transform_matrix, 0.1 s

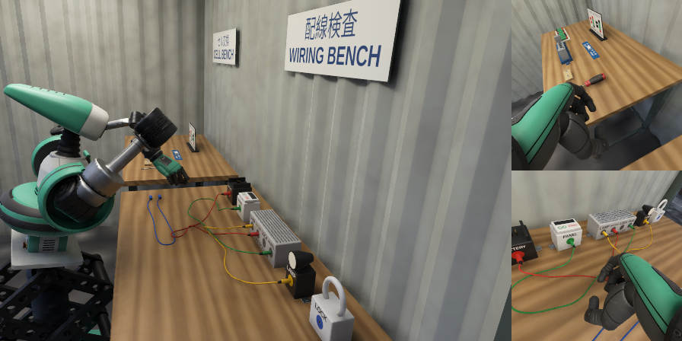R 460 12 140, 37 15 -92, 39 -92 1, 14, tips 17 26 106, 17 67 107, 6 43 74, -10 40 66, -21 39 59. L 513 406 172, 40 -14 -90, -34 -94 0, 15, tips 17 -26 107, 17 -68 108, 6 -44 74, -10 -40 66, -21 -39 59. Base. Camera -32 -1244 625, 54 79 -30, 84 -55 5
right matrix: 0.844 0.390 0.367 0.460 0.361 -0.921 0.149 0.012 0.396 0.007 -0.918 0.140; gripper: 0.014; thumb: 0.017 0.026 0.106; index: 0.017 0.067 0.107; middle: 0.006 0.043 0.074; ring: -0.010 0.040 0.066; little: -0.021 0.039 0.059
left matrix: 0.852 -0.336 0.401 0.513 -0.304 -0.942 -0.145 0.406 0.427 0.002 -0.904 0.172; gripper: 0.015; thumb: 0.017 -0.026 0.107; index: 0.017 -0.068 0.108; middle: 0.006 -0.044 0.074; ring: -0.010 -0.040 0.066; little: -0.021 -0.039 0.059
base: 0.000 0.000 0.000

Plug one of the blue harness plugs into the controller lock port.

right matrix: 0.748 0.573 0.334 0.440 0.526 -0.819 0.227 0.059 0.404 0.006 -0.915 0.127; gripper: 0.015
left matrix: 0.852 -0.337 0.402 0.513 -0.304 -0.942 -0.145 0.406 0.427 0.002 -0.904 0.172; middle: 0.006 -0.044 0.073
